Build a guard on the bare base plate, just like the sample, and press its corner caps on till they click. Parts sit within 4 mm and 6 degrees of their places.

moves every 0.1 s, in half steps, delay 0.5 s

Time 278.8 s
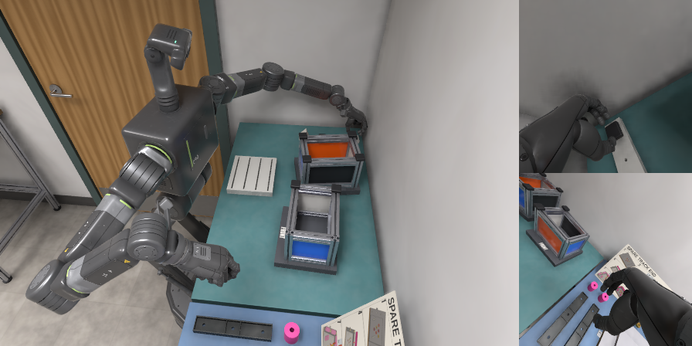C545 R469683349500600500599500511043t515518624i524575626m506576625r490540566l478539559e381678339 L605755568501600499400501503033t515477624i524426625m506431624r490460565l479461558e507683575

Lt500503500
Lt500498500i500502500m500499500
Lt500496500i500504500m500503500
Li500504500m500504500
L507502493500500502500t500496500i500504500m500504500
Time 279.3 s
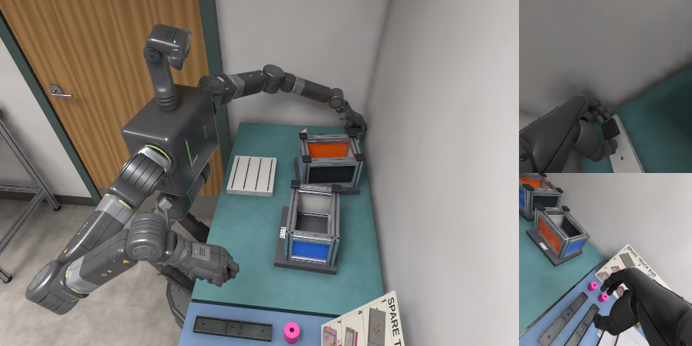C545 R468683349500600500599500511043t515518624i524575626m506576625r490540566l478539559e381678339 L605756568501600499400501503038t515480624i524426625m506428625r490460566l478461560e507683574

Lt500496500i500504500m500504500
Lt500501500i500504500m500499500
Li500504500
Li500504500
Lt500499500i500499500m500499500
Lt501489498i499503499m500504499r500500499l501500499
Lt502478495i499509497m500509497r500500497l501500497
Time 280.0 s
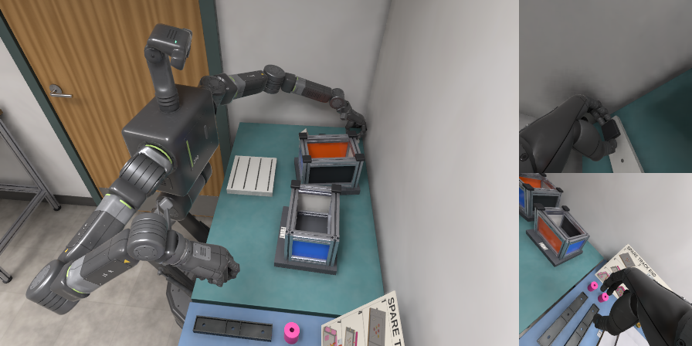C545 R468683349500600500599500511043t515518624i524575626m506576625r490540566l478539559e381678339 L606756568501600499400501503031t515479624i524432625m506433625r490460566l478461560e508683574

Lt503471491i498513496m500513495
Lr500500497l501500497
Li498514496m499513495r500500497l501500498
Lr500500497l500500498
Lr500500497l500500498
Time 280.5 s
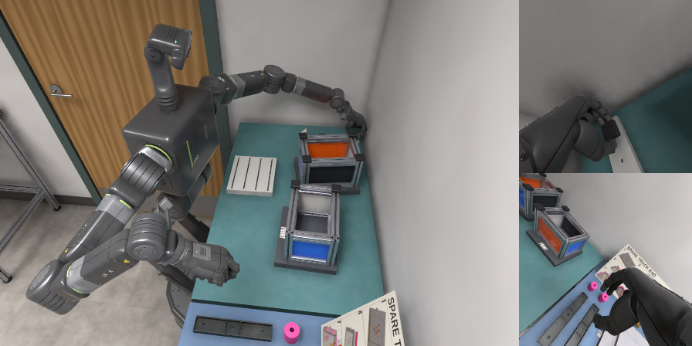C545 R468683349500600500599500511043t515518624i524575626m506576625r490540566l478539559e381678339 L606757568501600499400501503029t515477624i523433625m506434625r490460565l479461558e508683574

Lm500513495r500500497l500500498
L500502496
L498488496r500499498l500499498
L496460496500502500500
L490426495500504500500
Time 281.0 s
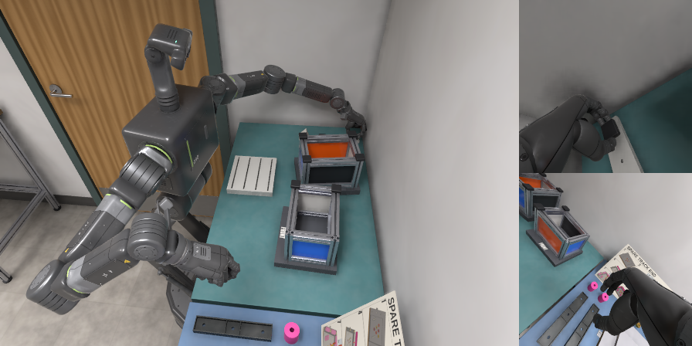C545 R469683349500600500599500511043t515518624i524575626m506576625r490540566l478539559e381678339 L606757568501600499400501503027t515476624i523434625m505434625r491460560l479461554e508683574

L478400494500508500500t502473492r499499499l500499499
L471384485500514500500
L468376471500520500500
L471380445500524500500r500498499l500499499
L473392421500528502500e489468511
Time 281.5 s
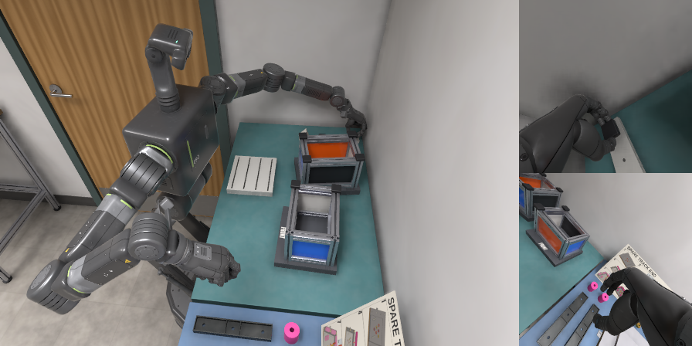C545 R469683349500600500599500511043t515518624i524575626m506576625r490540566l478539559e381678339 L605750567501600500400501504027t515476624i523434625m506434625r491460557l479460552e506680577

L473410401500532502500e504474500
L472426387500532502500
L467440375500534502500
L465452372498534500500
L463462370498534500500
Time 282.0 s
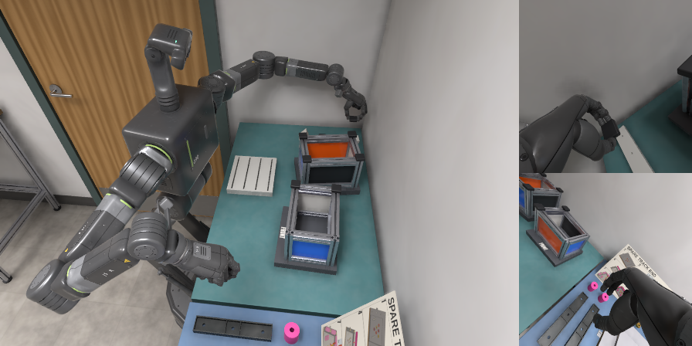C545 R469683349500600500599500511043t515518624i524575626m506576625r490540566l478539559e381678339 L597719555501600500403501524027t515476624i523434625m506434625r490457556l478458551e499670585

L461468372500534500500
L459472372500534502500e535492469
L455476372500536502500
L453480371500534500500
L451484371500534500500
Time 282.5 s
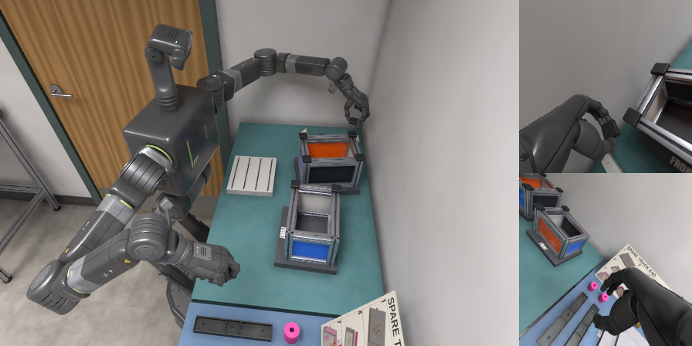C545 R469683349500600500599500511043t515518624i524575626m506576625r490540566l478539559e381678339 L589707527501600500413501549027t515476624i523434625m506434625r490457556l478458551e503668582

L449486375500534500500
L447488377500534500500
L445488377498534500500e541494439
L441490376498534502500
L440490378500534500500
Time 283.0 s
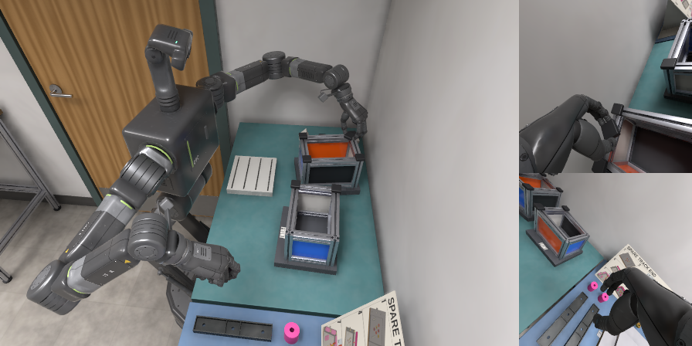C545 R469683349500600500599500511043t515518624i524575626m506576625r490540566l478539559e381678339 L577701494501600500431501572027t515476624i523434625m506434625r490457556l478458551e513667572

L438494380500534500500
L434494382500534500500
L432496384500532500500e530494412
L432496388498532500500
L426498387498532500500
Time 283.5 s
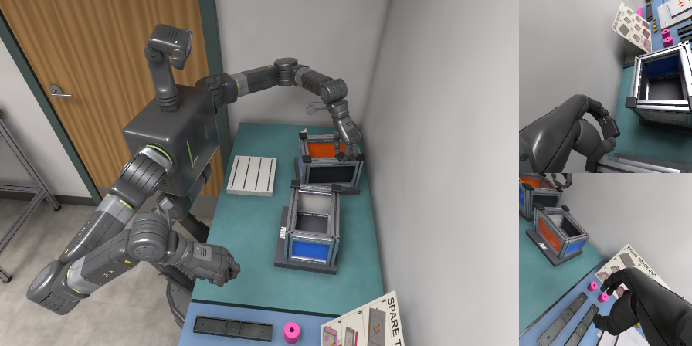C545 R469683349500600500599500511043t515518624i524575626m506576625r490540566l478539559e381678339 L561698459501600500459500591027t515476624i523434625m506434625r490457556l478458551e524667555

L421502389498532500500
L419506392500530500500
L416512400500530500500e501500402
L408518406500530500500e494502403
L416530426498526500500e493512425
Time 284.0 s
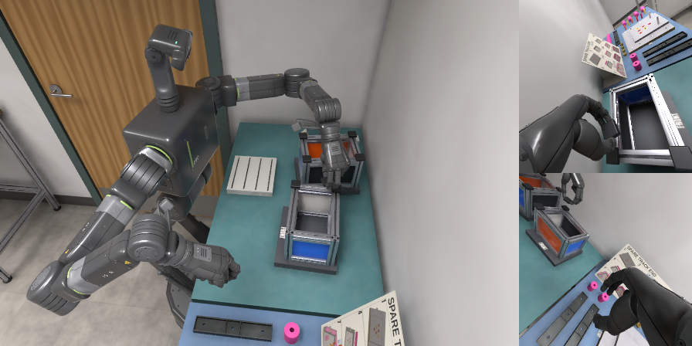C545 R469683348500600500599500511043t515518624i524575626m506576625r490540566l478539559e381678339 L546698432501600500484500599027t515476624i523434625m506434625r490457556l478458551e531667531

L432544452498522500500
L456550476498516500500
L479546492498510500500
L494536499
L500518502
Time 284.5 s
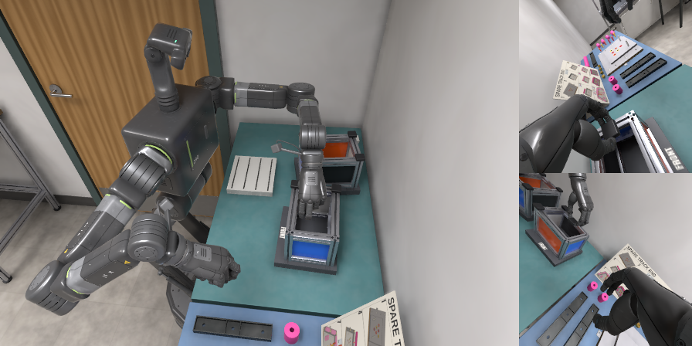C545 R469683348500600500599500511043t515518624i524575626m506576625r490540566l478539559e381677339 L524702407501600500510500599027t515476624i523434625m506434625r490457556l478458551e531668507

hold
hold
hold
hold
hold
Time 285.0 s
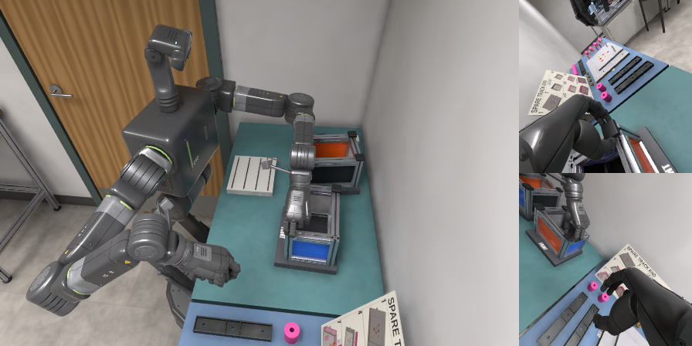C545 R469683349500600500599500511043t515518624i524575626m506576625r490540566l478539559e381678339 L518712403501600500518500598027t515476624i523434625m506434625r490457556l478458551e530674504

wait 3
L500500502
L500502500502502502500
L500506500
L500506502
L500508502
L500506502
L500508502
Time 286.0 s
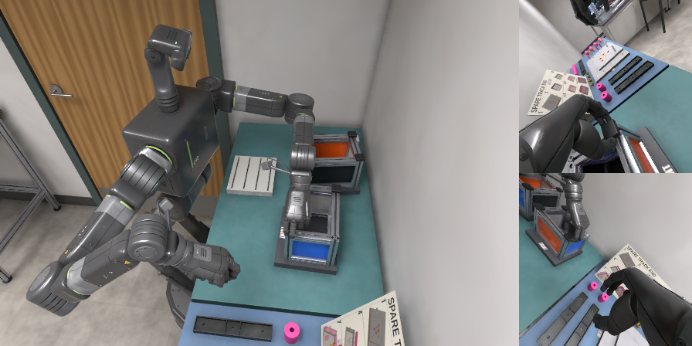C545 R469683348500600500599500511043t515518624i524575626m506576625r490540566l478539559e381678339 L518713403501600500518500598027t515476624i523434625m506434625r490457556l478458551e530674503

L500512504
hold
Lt502473491i499513496
hold
hold
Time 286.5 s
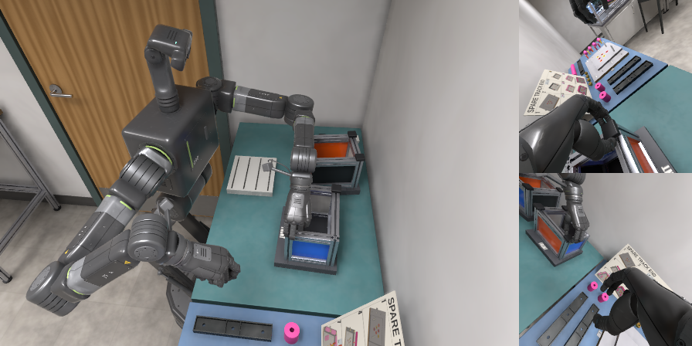C545 R469683349500600500599500511043t515518624i524575626m506576625r490540566l478539559e381678339 L518714403500600500519500598027t514476624i523434625m506434625r490457556l478458551e530675503

L502498502500500500500
L502486500498500498500
L500484502498498500500
L498484504
hold
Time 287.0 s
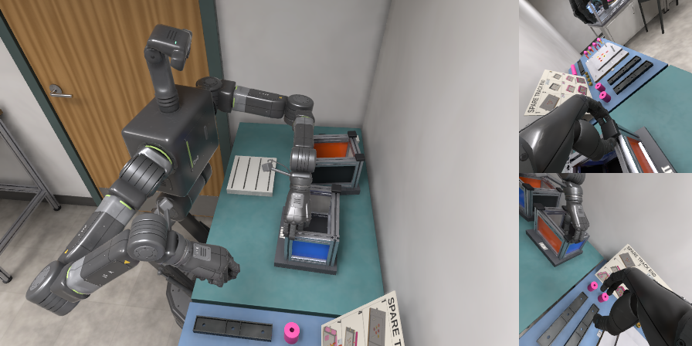C545 R469683348500600500599500511043t515518624i524575626m506576625r490540566l478539559e381678339 L518714403500600500519500598027t514476624i524434625m506434624r490457556l478458551e530675503

hold
hold
L500506502500496500500
L498512502500494500500
L498512504500494500500
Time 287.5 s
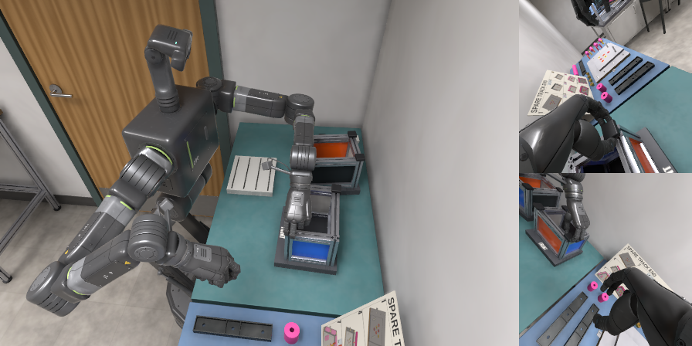C545 R469683348500600500599500511043t515518624i524575626m506576625r490540566l478539559e381678339 L518711403500600499518501598027t514476624i524434625m506434625r490457556l478458551e530674504

L500508504
L502506502
L502506502
L500506502
L500506502
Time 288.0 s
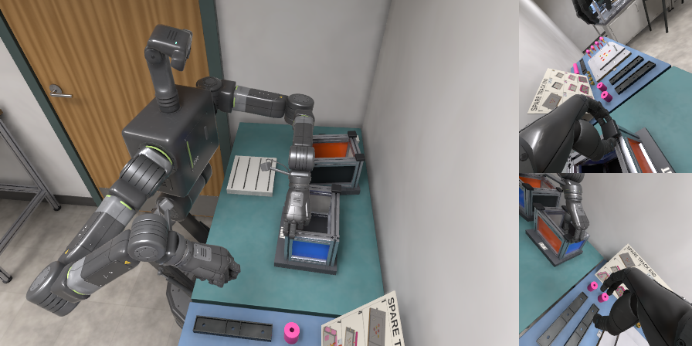C545 R469683348500600500599500511043t515518624i524575626m506576625r490540566l478539559e381678339 L517713403500600499515501599027t514476624i524434625m506434625r490457556l478458551e530675504

L500504502
hold
hold
Lt502486497i499506499m500507498
Lt501500500i500501500m500501500
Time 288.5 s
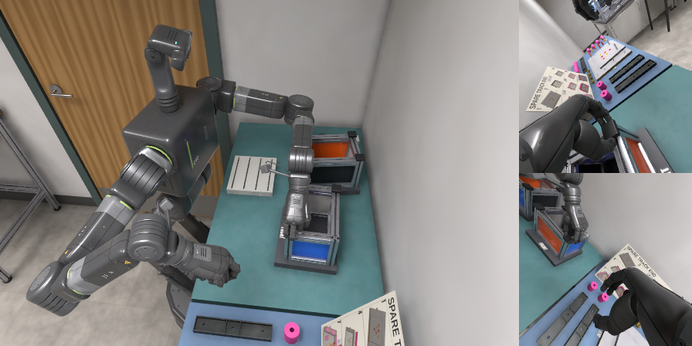C545 R469683348500600500599500511043t515518624i524575626m506576625r490540566l478539559e381678339 L518715403500600499514501599027t514476624i524434625m506434625r490457556l478458551e530676504

Lt500501500i500499500m500499500
Lt500501500i500498500m500498500
Lt500501500i500497500m500497500
Lt500502500i500497500m500497500
Lt500504500i500495500m500494500r500500503l500501503
Li500495500r500501504
Lt501501500r500502507l501502506
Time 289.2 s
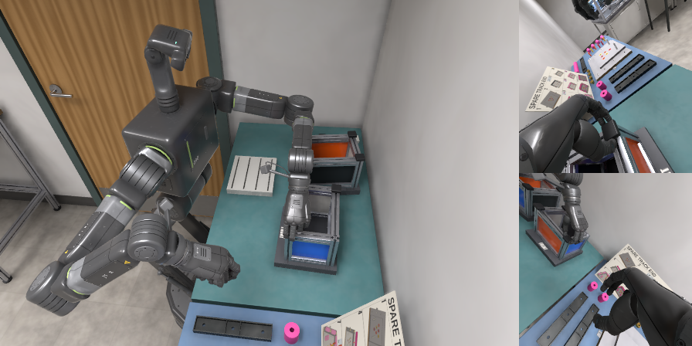C545 R469683348500600500599500511043t515518624i524575626m506576625r490540566l478539559e381678339 L518716403500600499514501599032t514479624i524432625m506432625r490457556l478458551e530676504

Li500498500l500501503
L500496502r500500503l501502503
L500492502r500500502l501501503
L500484502r500500502
L500480502
